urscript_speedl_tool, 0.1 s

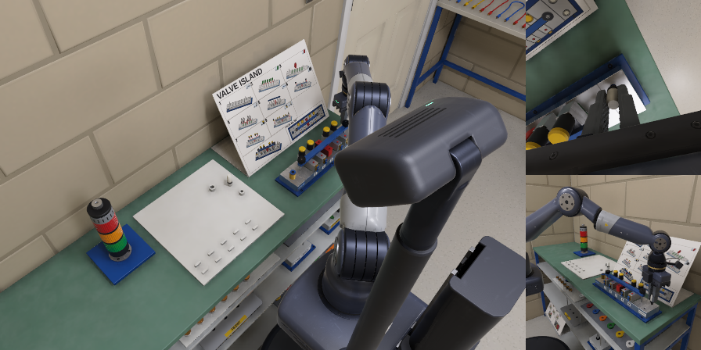R 293 1034 1135, 1 100 0, 86 -1 52, 14. Base. Camera 1904, 0 76 65, 100 0 0

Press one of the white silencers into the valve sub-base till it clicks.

speedl(in_tool([0.000, 0.000, 0.016, 0.00, 0.00, 0.00]), a=5)
rq_move(255)
set_base([0.000, 0.000, 0.00])
